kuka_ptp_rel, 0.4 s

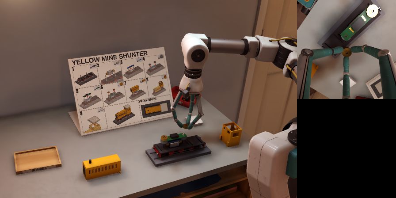R joints 109 33 -92 98 -79 93 -122, 508 -49 103, 0 0 -100, 99 13 0, 20, tips 0 -16 199, 14 9 199, -15 8 199. Torso joints 264. Camera -419 768 878, 72 -50 -48, -54 -84 5

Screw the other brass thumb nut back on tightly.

PTP_REL {A1 -1.50, A2 -2.17, A3 1.72, A4 1.90, A5 -0.92, A6 0.32, A7 -25.26}
GRIP(5.4)
SET_index({index_x 1.1, index_y -1.3, index_z 0.7})
SET_middle({middle_x 0.2, middle_y 1.1, middle_z 1.0})
